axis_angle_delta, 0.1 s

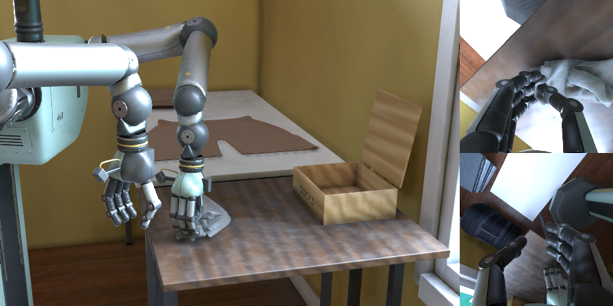R 378 -290 173, -3 1 -100, -91 42 3, 31, tips 0 -25 145, 23 24 147, 0 24 146, -23 24 146. L 436 -36 37, -3 -11 -99, 34 93 -12, 1, tips 0 11 145, 23 -1 146, 0 -9 148, -23 0 146. Base. Camera 722 -1385 677, -13 94 -31, 99 14 0

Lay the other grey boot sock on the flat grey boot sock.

right position: 0.0 0.1 0.0; rotation: -0.96 -0.26 0.12 0.1; gripper: 3.2; thumb: 0.0 0.0 0.0; index: 0.0 0.1 0.0; middle: 0.0 0.0 0.0; ring: 0.0 0.0 0.0
left position: 0.0 0.3 0.6; rotation: -0.89 0.45 -0.05 1.6; gripper: 0.0; thumb: 0.0 -0.6 -0.3; index: 0.0 0.0 0.0; middle: 0.0 0.7 -0.3; ring: 0.0 0.1 0.0
base: 0.0 0.0 0.0
